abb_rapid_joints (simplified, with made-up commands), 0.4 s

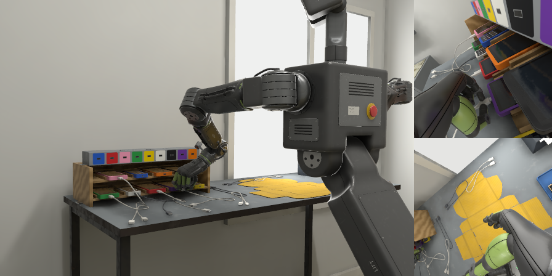R joints 122 78 -122 77 -50 75 -121, 471 -418 270, -4 91 -42, 55 -33 -77, 96, tips 15 -12 123, 21 106 124, 4 106 125, -13 107 122, -28 104 102. L joints 87 13 -121 72 -113 93 -20, 559 199 28, 22 12 -97, 1 -99 -12, 0, tips 16 -35 107, 19 -56 108, 7 -45 63, -10 -43 56, -22 -42 51. Torso joints 424. Base. Camera -733 999 303, 81 -58 -5, -58 -82 1
T_ROB_R: MoveAbsJ [122.3,78.2,-121.6,76.7,-50.0,75.5,-120.8], v10, fine, tool0;
T_ROB_R: g_MoveTo 96.0;
T_ROB_R: Set_thumb [14.9,-12.0,123.1];
T_ROB_R: Set_index [21.1,105.6,124.2];
T_ROB_R: Set_middle [3.9,106.3,125.3];
T_ROB_R: Set_ring [-12.5,106.7,121.6];
T_ROB_R: Set_little [-28.2,104.4,102.2];
T_ROB_L: MoveAbsJ [86.6,13.3,-121.3,72.4,-113.4,93.3,-19.7], v10, fine, tool0;
T_ROB_L: g_MoveTo 0.3;
T_ROB_L: Set_thumb [16.4,-34.8,106.9];
T_ROB_L: Set_index [19.1,-55.6,108.0];
T_ROB_L: Set_middle [6.5,-44.7,63.0];
T_ROB_L: Set_ring [-10.0,-42.8,55.6];
T_ROB_L: Set_little [-21.9,-42.1,50.8];
Set_torso [423.6];
Set_base [0.0,0.0,0.0];

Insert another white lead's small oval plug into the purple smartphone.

T_ROB_R: MoveAbsJ [122.4,78.4,-121.6,76.9,-50.1,75.5,-120.7], v10, fine, tool0;
T_ROB_L: MoveAbsJ [86.9,13.2,-122.0,73.2,-114.1,93.6,-19.9], v10, fine, tool0;
T_ROB_L: g_MoveTo 4.3;
T_ROB_L: Set_thumb [15.8,-30.8,106.7];
T_ROB_L: Set_index [18.2,-58.7,108.1];
T_ROB_L: Set_ring [-10.1,-42.9,55.5];
T_ROB_L: Set_little [-21.6,-42.1,50.7];
